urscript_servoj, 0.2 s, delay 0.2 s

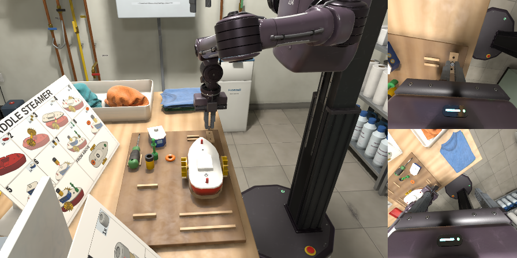R joints 163 29 -129 111 -74 58 -170, 396 -153 437, 0 0 -100, -53 -85 0, 110. L joints 90 23 -111 109 -70 -7 89, 380 56 65, 0 0 -100, -100 -7 0, 10. Torso joints 755. Base. Camera 498 950 615, -6 -84 -53, -100 7 0
servoj([2.8532, 0.4986, -2.2579, 1.9455, -1.2894, 1.0106, -2.9613]) # right
rq_move(0) # right
servoj([1.5699, 0.3982, -1.9372, 1.9073, -1.2205, -0.1264, 1.5538]) # left
rq_move(232) # left
set_torso([0.755])
set_base([0.000, 0.000, 0.0000])

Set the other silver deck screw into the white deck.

servoj([2.8518, 0.4999, -2.2575, 1.9472, -1.2883, 1.0085, -2.9595]) # right
servoj([1.6724, 0.5753, -1.9385, 1.9935, -1.2497, -0.0499, 2.0220]) # left
rq_move(255) # left
set_base([0.000, 0.000, 0.0001])
